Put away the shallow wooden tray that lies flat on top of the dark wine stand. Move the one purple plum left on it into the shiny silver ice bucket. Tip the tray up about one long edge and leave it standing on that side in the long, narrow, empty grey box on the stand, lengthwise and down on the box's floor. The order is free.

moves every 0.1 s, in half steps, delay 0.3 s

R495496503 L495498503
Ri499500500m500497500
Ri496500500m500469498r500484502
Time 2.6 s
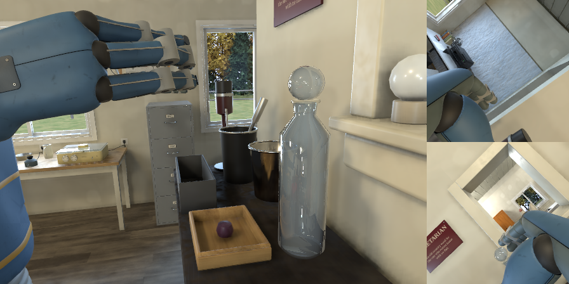C513 R466495362534510593591473470154t526483696i537667699m507668700r478668694e317539280 L450499571582509443443500418153t526517696i537333699m507332700r478331694e284498639

Ri493500499m501430477r500434490
Ri491500499m503413440r502406454
Rm503437432r504419417
Rm503473451r504462425
Rm501494480
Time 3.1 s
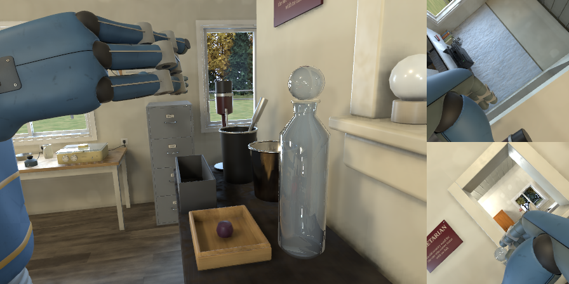C513 R466495362534510593591473470132t526483696i532666698m507615688r478624692e317539280 L450499571582509443443500418153t526517696i537333699m507332700r478331694e284498639

Rm500498490r500500488
Rm500499493
Rm500500495
R495494503
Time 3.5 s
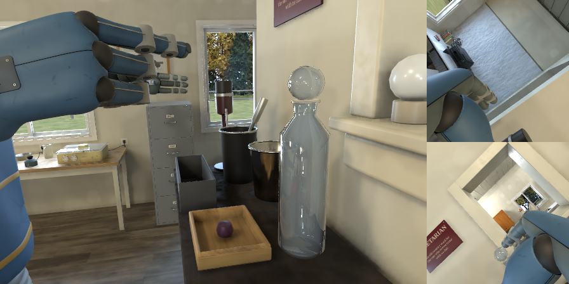C513 R466495362534510593591473470110t526482696i527667697m510570626r482565608e317539280 L450499571582509443443500418153t526517696i537333699m507332700r478331694e284498639

R495492505500500498500
R497488510
R498486516501500496500
R501482520501500494500
R502478525501500492500
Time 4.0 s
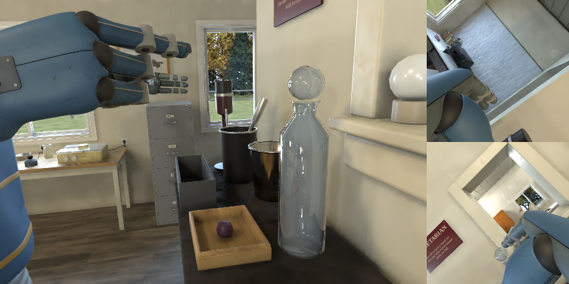C513 R466495363534510593591472470110t526482696i527667697m510570620r481565607e317539280 L450499571582509443443500418153t526517696i537333699m507332700r478331694e284498639

R506476527503500490500
R509474532503502490500
R515476535503504490500
R519476535503506490500
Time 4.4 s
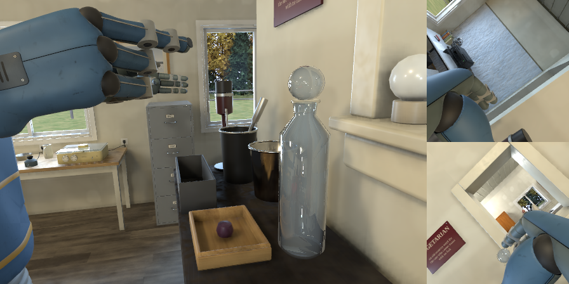C513 R467493365534509593590470470110t526482696i527667697m510570620r481565607e318538280 L450499571582509443443500418153t526517696i537333699m507332700r478331694e284498639

R525480536503508490500
R529484539505510493500
R537494538505512495500
R543504539504514499500e547462513 Le510496498
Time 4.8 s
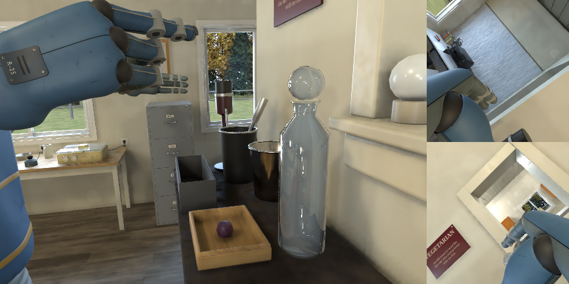C513 R470489370536505593588466468110t526482696i527667697m510570620r481565607e321534281 L450499571582509443443500418153t526517696i537333699m507332700r478331694e284498639

R549516540502516502500e549466513
R555532541499520506500e558468519
R566554544496524512500e565468522 L496496501
R568574547493524517500e567470524
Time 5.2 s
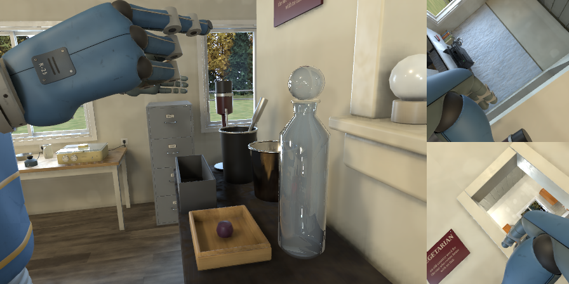C513 R476488375541502591585463462110t526482696i527667697m510570620r481565607e326529282 L450499571582509443443500418153t526517696i537333699m507332700r478331694e284498639

R566592546490524523500e569476527
R560614547486522528500e568478529
R551634548483522534500e570482531
R541652553478518537500e572486533
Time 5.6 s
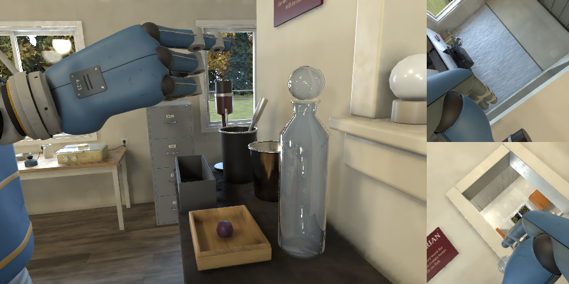C513 R487495381551505586582467454110t527482696i527667697m510570620r481565607e334524284 L450499571582509443443500418153t526517696i537333699m507332700r478331694e284498639

R530668555473516542500e574490535
R520668556471516544500e579494540
R511646548471518542500e577488542
R505612537474522537500e573488541
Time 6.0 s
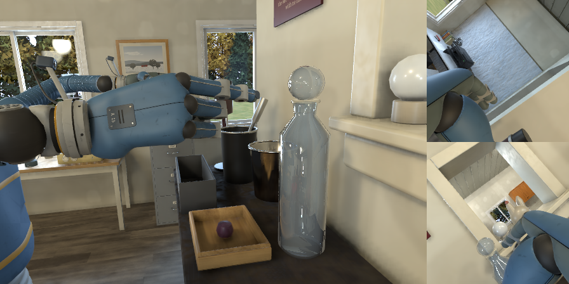C513 R498520388559523578581478446110t527482696i527667697m510570620r481565607e345522290 L450499571582509443443500418153t526517696i537333699m507332700r478331694e284498639

R498580528477522531500e572488545
R493564521477522529500e568488545
R487556518478522527500e568490547
R483554518478520525500e564490546
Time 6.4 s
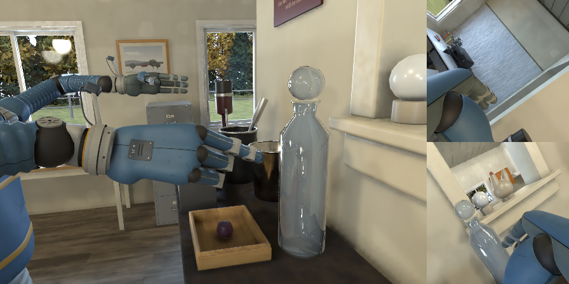C513 R500542394559544568579487441110t527482696i527667697m510570620r481565607e353521294 L450499571582509443443500418153t526517696i537333699m507332700r478331694e284498639

R477550517478518525500e558490543
R474546514480514523500e554496543
R472542512480514523500e551496540
R470538510483512522500e545496537
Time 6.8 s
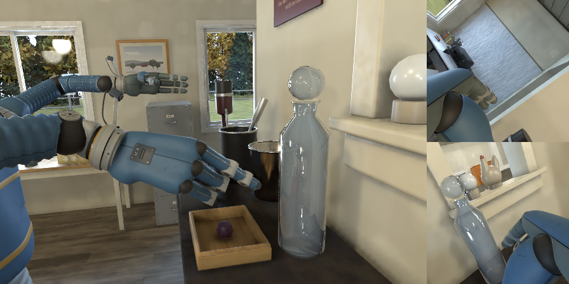C513 R498555397558562553572491431110t527482696i527667697m510570620r481565607e364520301 L450499571582509443443500418153t526517696i537333699m507332700r478331694e284498639

R471532508485510518500e539496534
R471528506485508516500e536500532
R473522506488506514500e532500529
R477516505490506513500e529502525
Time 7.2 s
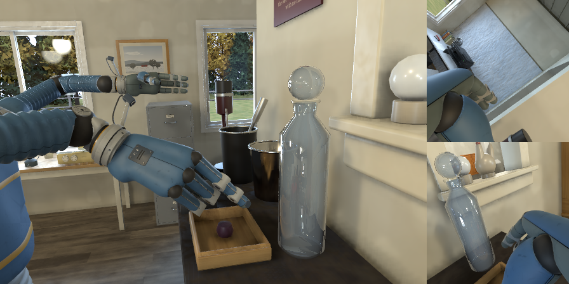C513 R494563398554572543568492427110t527482696i527667697m510570620r481565607e369519305 L450499571582509443443500418153t526517696i537333699m507332700r478331694e284498639

R481512503493504509500e525504522
R486506502493502507500
hold
hold
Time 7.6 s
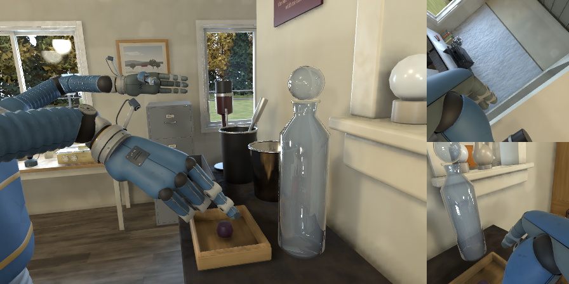C513 R490568399550579535565492425110t527482696i527667697m510570620r481565607e373519308 L450499571582509443443500418153t526517696i537333699m507332700r478331694e284498639

hold
L496496499
hold
hold
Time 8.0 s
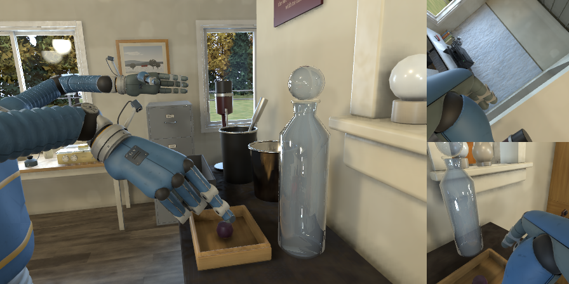C513 R488569399547582532565492424110t527482696i527667697m510570620r481565607e374519310 L450499571582509443443500418153t526517696i537333699m507332700r478331694e284498639

hold
hold
R496496497
R494494497
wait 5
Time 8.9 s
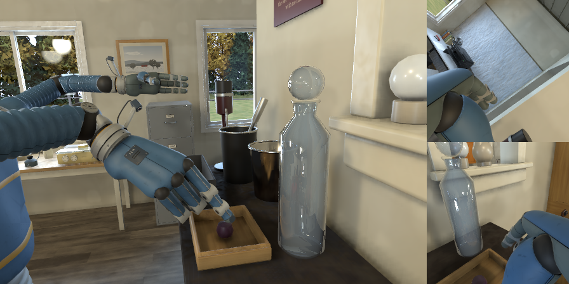C513 R488569399547582532565492424110t527482696i527667697m510570620r481565607e374519309 L450499572582509443443500418153t526517696i537333699m507332700r478331694e284498639

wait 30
R508508503t500505501i500487502
R519520507t500511502i500481502
R529530510t500512501i500483501
R533534511t500513501i500487500
R532532513t500509500i500487500
R528534512t500509500i500487500
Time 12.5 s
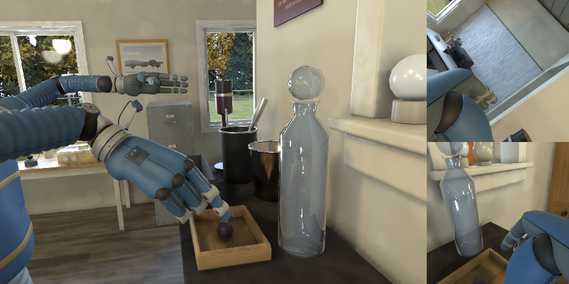C513 R489570399547582532565492424100t527487697i527654700m510570620r481565607e375519310 L450499571582509443443500418153t526517696i537333699m507332700r478331694e284498639

R525534512t500510500i500487500
R523534512t500511500i500487500
R519530509t500510500i500488500
R515528508502500498500t500510500i500495500
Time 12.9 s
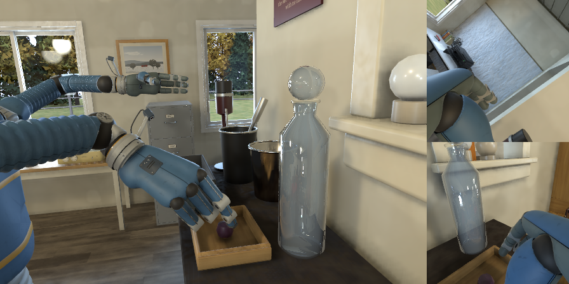C513 R495576401547582532565492424076t527502698i527637700m510570620r481565607e378521314 L450499572582509443443500418153t526517696i537333699m507332700r478331694e284498639

R511526508t500510500i500496500
R509524505t500510500i500497500e517518519
R507520505t500510500e516518517
R506516503t500499500i499500500e514516514
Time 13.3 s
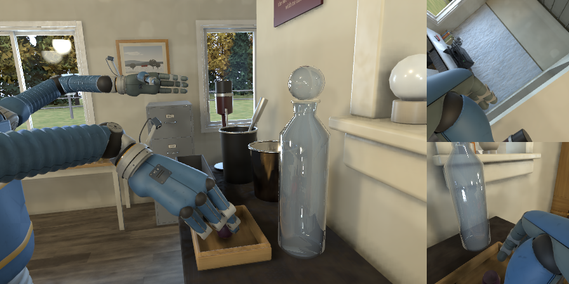C513 R498582403547582532565492424057t527514698i527623700m510570620r481565607e381522316 L450499572582509443443500418153t526517696i537333699m507332700r478331694e284498639

Rt500505499i500492499m500500498r500500498
Rt500502500i500499500m500500499r500500499
Rt500506500i500499500m500500501
Rt500508500i500495500m501500500
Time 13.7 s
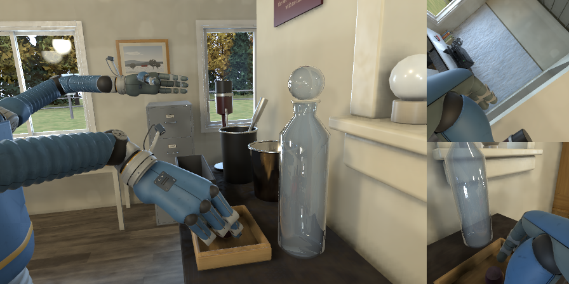C513 R500586404547582533565492424045t527525698i527621700m510570620r481565607e382525318 L450499572582509443443500418153t526517696i537333699m507332700r478331694e284498639

Rt500503500i499501500m500500501r500500501
hold
Rt500508500i500495500
Rt500515500i501489500
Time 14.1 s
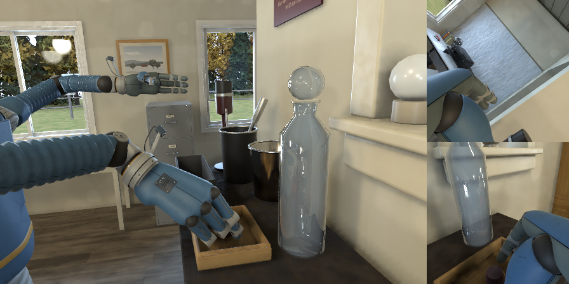C513 R500586405547582533565492424039t527529698i527618699m511570619r481565606e383525318 L450499572582509443443500418153t526517696i537333699m507332700r478331694e284498639

hold
Rt500506500i501489500
Rt499504500i500496500
Rt500499500i500501500
